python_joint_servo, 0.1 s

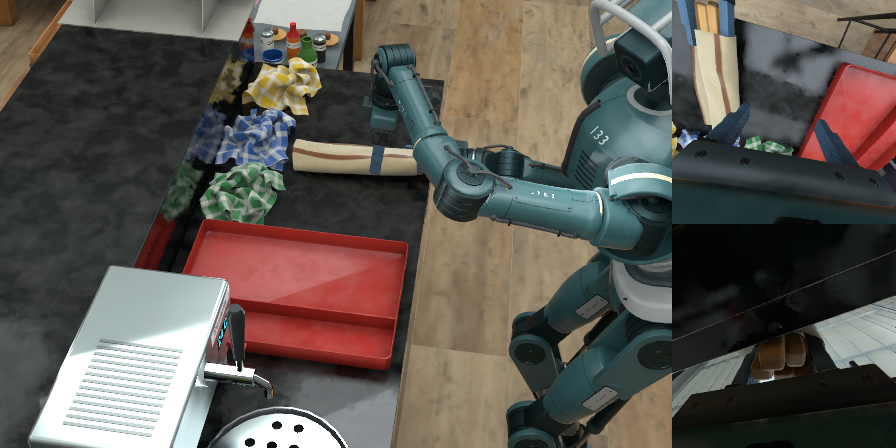R joints -13 5 -22 128 -45 -33 47, 467 -137 36, 100 1 -1, -1 99 13, 53. L joints 101 11 -81 73 92 -101 63, 519 17 164, 10 1 -99, 0 100 1, 90. Torso joints 414. Base. Camera 372 1545 1359, 11 -73 -67, -99 -16 1
right.servo_j([-0.223, 0.090, -0.392, 2.232, -0.780, -0.575, 0.828])
right.gripper.move(0.053)
left.servo_j([1.757, 0.190, -1.419, 1.274, 1.601, -1.761, 1.096])
left.gripper.move(0.090)
torso.move(0.414)
base.move(0.000, 0.000, 0.000)

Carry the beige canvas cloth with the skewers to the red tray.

right.servo_j([-0.241, 0.065, -0.357, 2.236, -0.727, -0.544, 0.926])
right.gripper.move(0.046)
left.servo_j([1.758, 0.188, -1.419, 1.271, 1.601, -1.763, 1.094])
torso.move(0.413)
